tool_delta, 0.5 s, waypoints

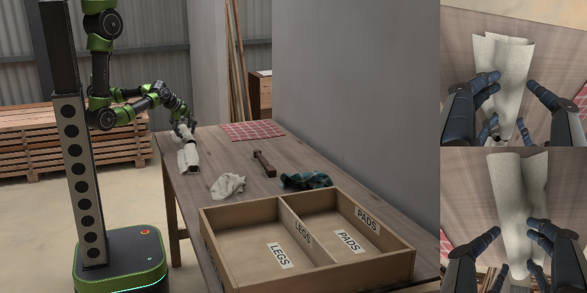R -197 642 1939, 15 98 15, -96 18 -23, 43, tips 0 -31 145, 12 30 147, -12 29 147. L -224 642 2048, 20 98 -5, 94 -18 27, 43, tips 0 31 145, 12 -30 147, -12 -29 147. Base. Camera 685, -2 35 94, 100 4 0

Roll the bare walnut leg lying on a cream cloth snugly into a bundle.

R502503517501500500499t500500500i500499500m500500500 L503497518499500500501t500500500i500500500m500500500 B500499500
